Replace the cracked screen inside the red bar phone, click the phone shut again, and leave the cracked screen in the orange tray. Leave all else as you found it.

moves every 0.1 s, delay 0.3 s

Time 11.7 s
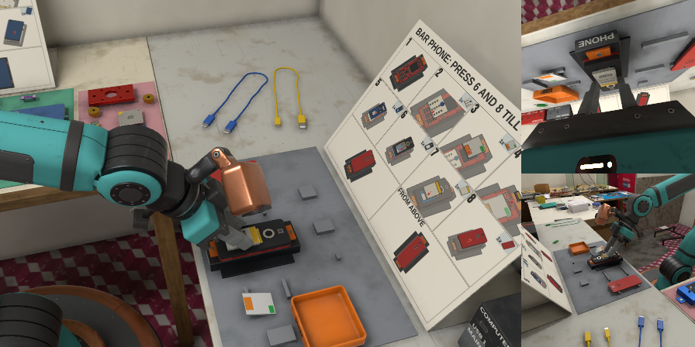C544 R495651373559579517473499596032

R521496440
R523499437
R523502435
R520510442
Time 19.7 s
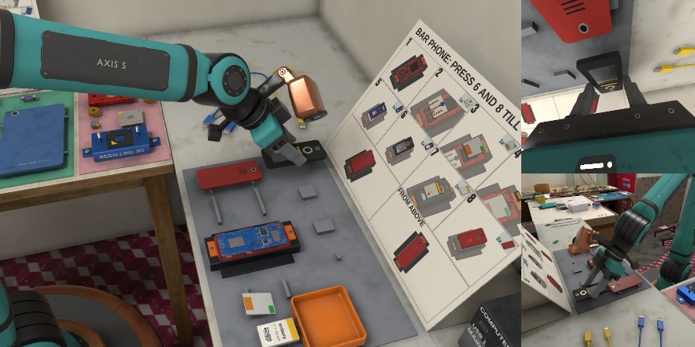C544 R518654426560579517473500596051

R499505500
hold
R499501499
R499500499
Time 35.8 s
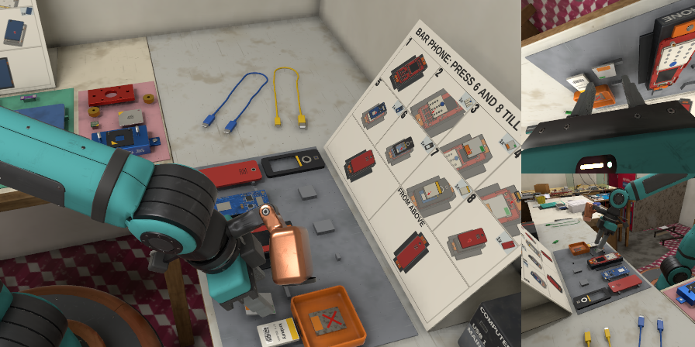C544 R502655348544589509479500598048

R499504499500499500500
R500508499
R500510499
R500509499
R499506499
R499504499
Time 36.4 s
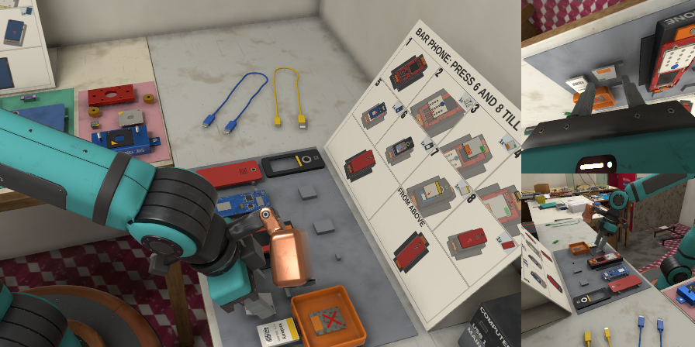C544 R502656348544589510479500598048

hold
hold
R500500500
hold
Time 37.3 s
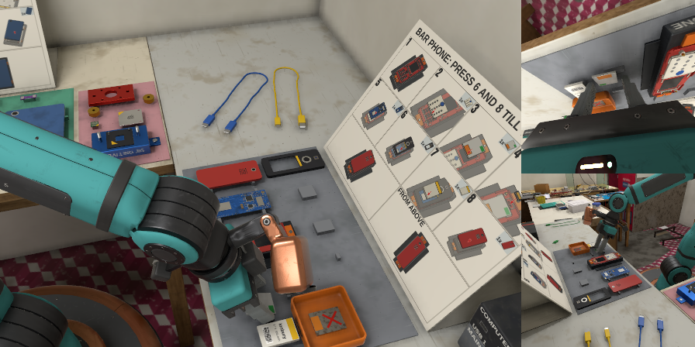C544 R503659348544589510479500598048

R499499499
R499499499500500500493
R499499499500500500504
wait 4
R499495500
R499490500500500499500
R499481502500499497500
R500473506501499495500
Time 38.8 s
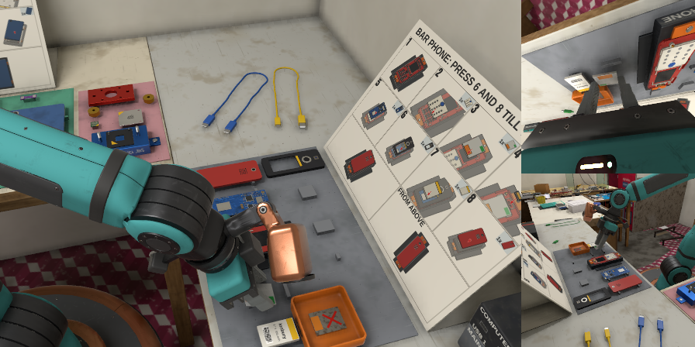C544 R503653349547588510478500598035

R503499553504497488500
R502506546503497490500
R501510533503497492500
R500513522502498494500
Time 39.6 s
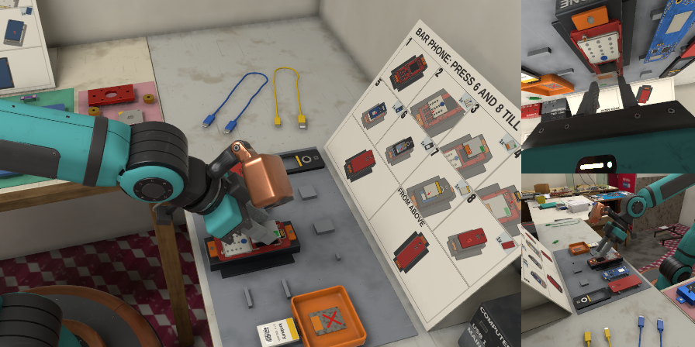C544 R504650375564575517473501596035

hold
hold
hold
hold
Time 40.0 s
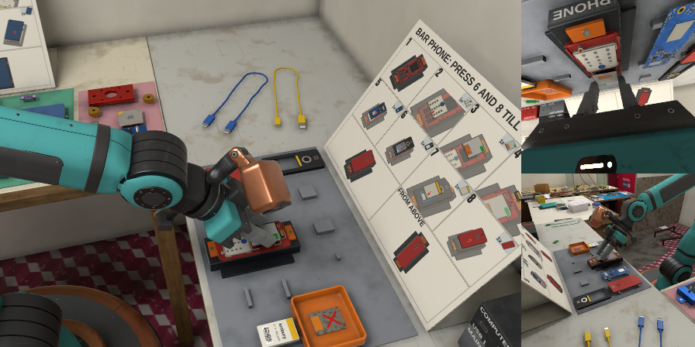C544 R504653376564574518472501596035

R500501500
R500503500
R500504499
R500504499
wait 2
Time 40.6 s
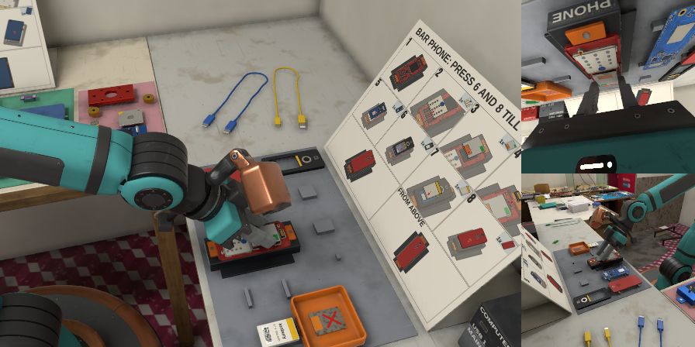C544 R504654376564574518472501596035

hold
R499500500500500500514
R499499500500500500511
hold
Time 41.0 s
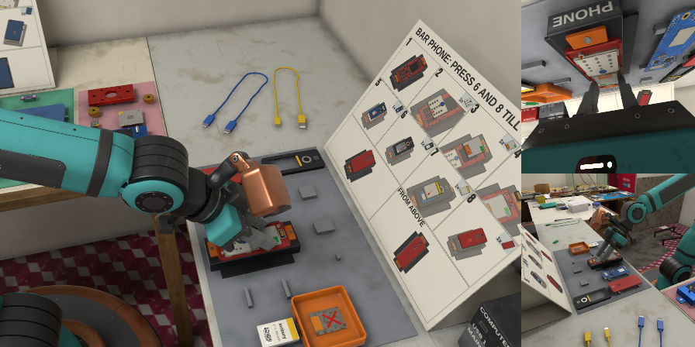C544 R504655376564574518472501596035

hold
hold
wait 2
R500492500
R499485502
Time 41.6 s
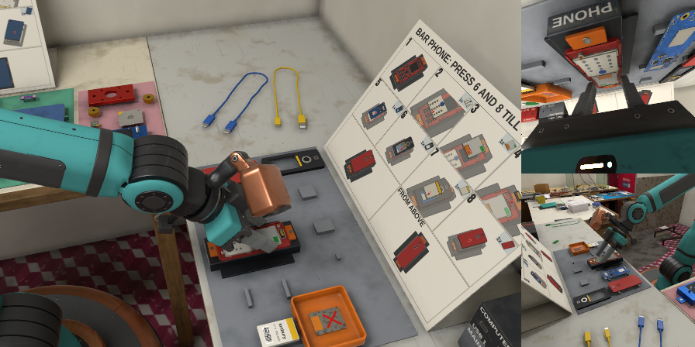C544 R504655376564574518472501596046

R495477514500500501500
R489475528500501502512
R484481543499501503500
R481492551499501504500
R483505548
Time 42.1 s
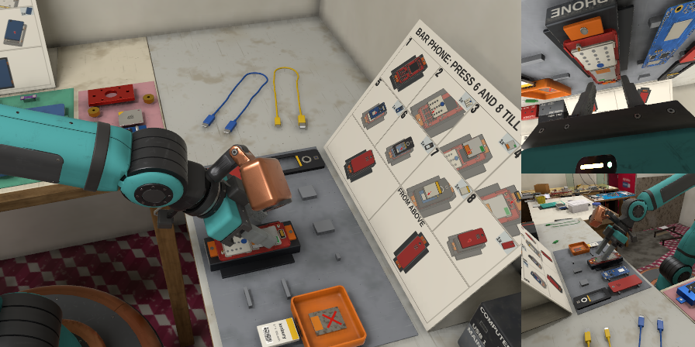C544 R504651377564575518472501596046

R486514539500500503500
R491518525
R494517514501499502500
R497514505
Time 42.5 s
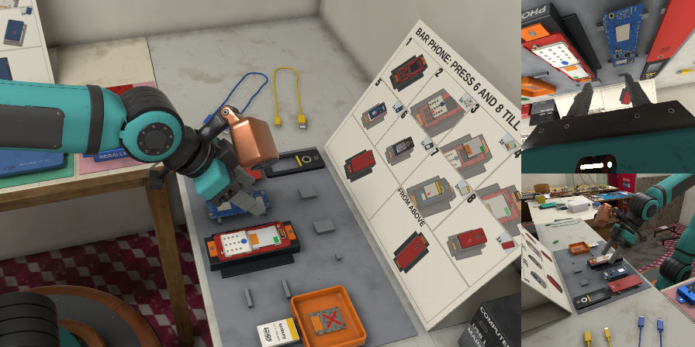C544 R498647392562577516473501596058

R498511502
hold
hold
hold
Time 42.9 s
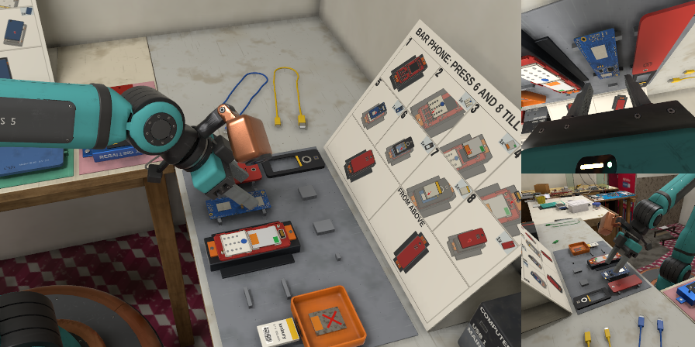C544 R496653398560578517473500596058

hold
R500503499
R500507499500501500500
R500509499
R500508500
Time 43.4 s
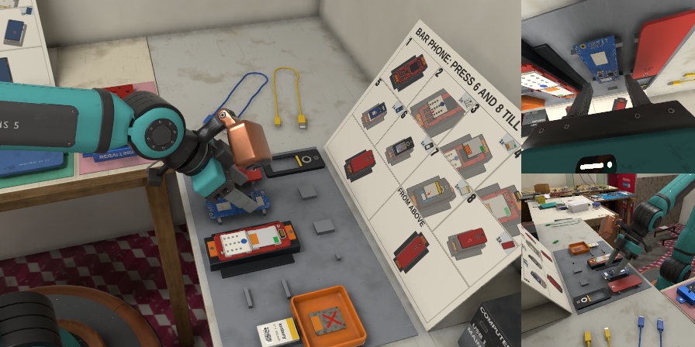C544 R496655398560578517473500596058

R499506500
R499504500
hold
hold
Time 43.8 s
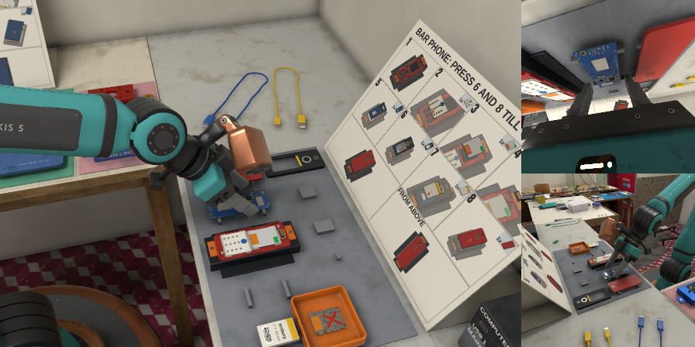C544 R496658398560578516473500596058

hold
R499499499500500500483
hold
hold
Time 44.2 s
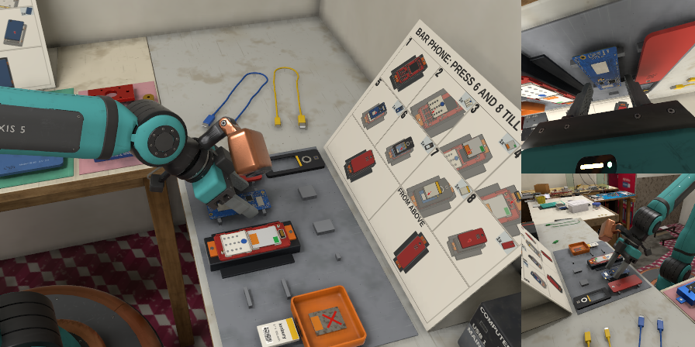C544 R496659398560578516473500596058

R500499500500500500493
hold
hold
hold
R499495499
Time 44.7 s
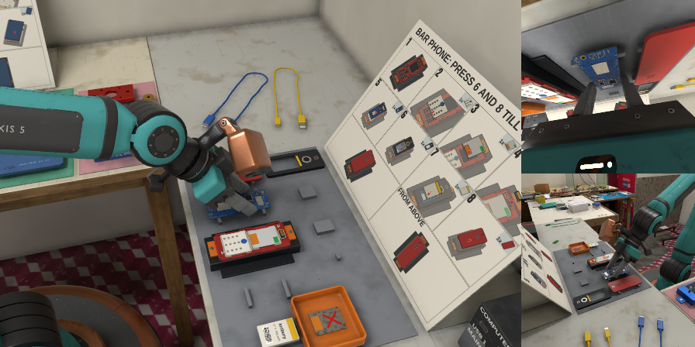C544 R496659398560579516473500596045

R499489499
R500478495
R502470489
R507468473
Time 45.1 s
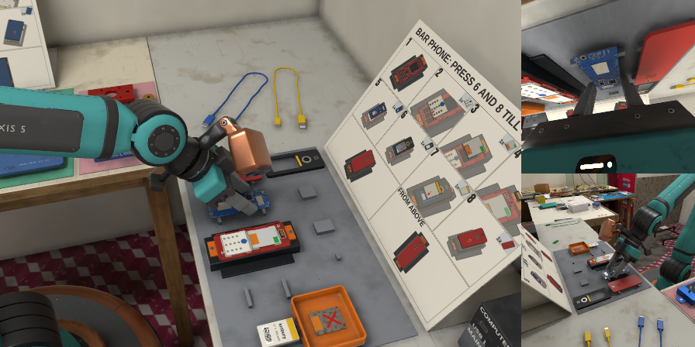C544 R496658398560579516473500596045

R511474458
R514485449
R513496449
R511506458
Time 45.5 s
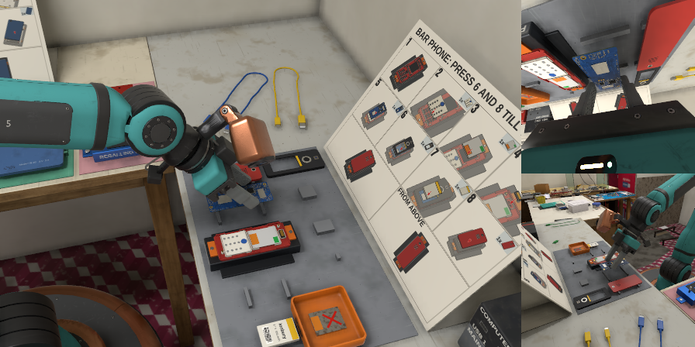C544 R497650394559579517473500596045

R508512470
R504514483
R502513492
R500509496
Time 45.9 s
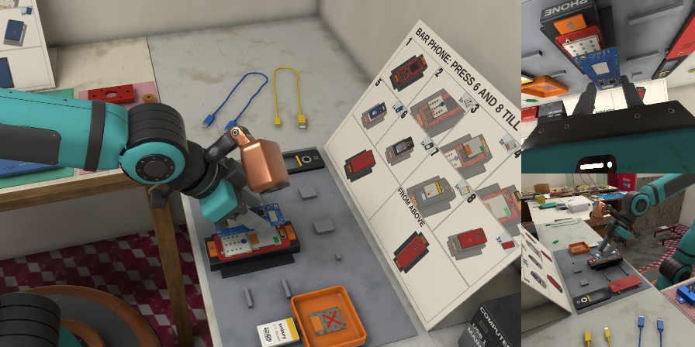C544 R502648379560578517473499596045

R499506499
R499503499
hold
hold
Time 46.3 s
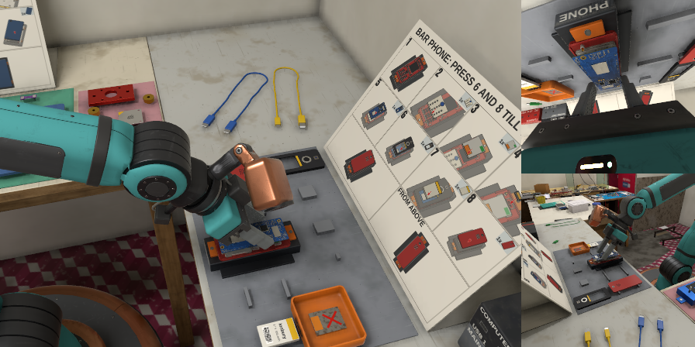C544 R503652375560578516473500596045

hold
R500501500
R500503500
R500505500
R499505500
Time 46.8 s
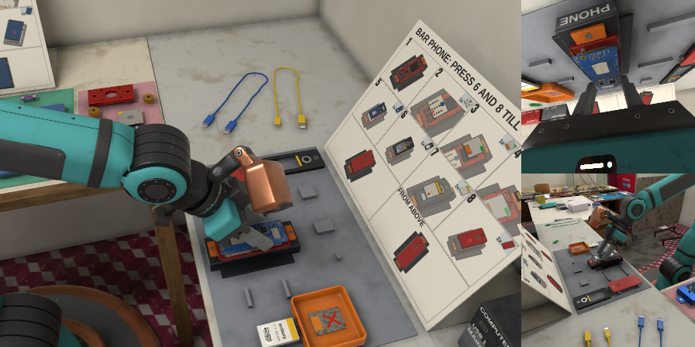C544 R503653375560579516473500596045

hold
hold
hold
hold
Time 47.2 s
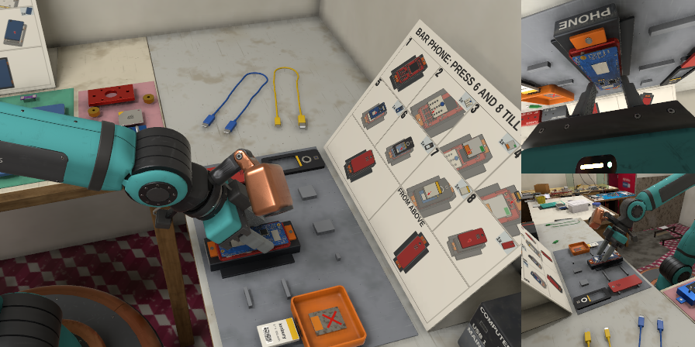C544 R503655375560578516473500596045

R500500500500500500514
R500499500500500500511
hold
hold
hold
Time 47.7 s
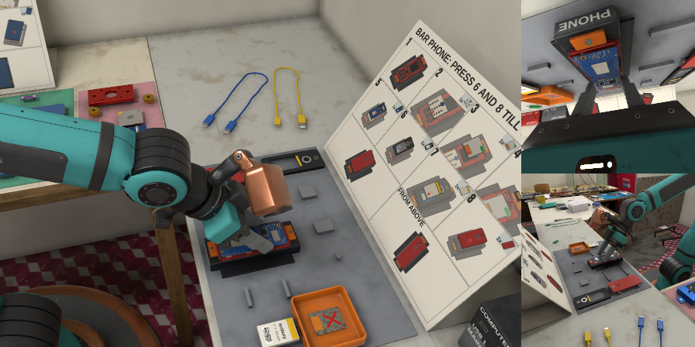C544 R503655376560578516473500596057

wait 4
R500499499
hold
hold
hold
R499493499
R500487501
R503479512
R508476526501500500508
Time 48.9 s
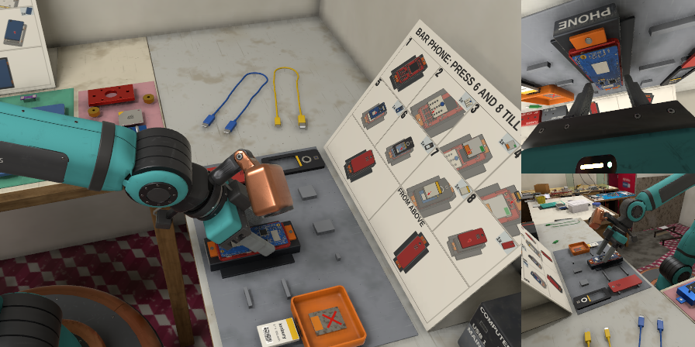C544 R503655375560578516473500596056

R514480542
R518488554501500499500
R520495561
R520498564501499498500
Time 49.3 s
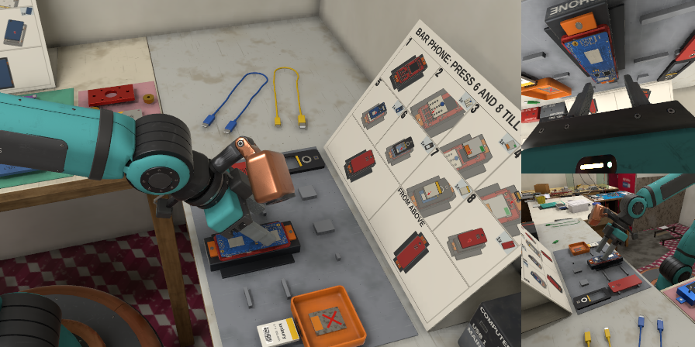C544 R504649379560578516474500596062

R520498565
R520500565
R519503563
R517508558501499499500
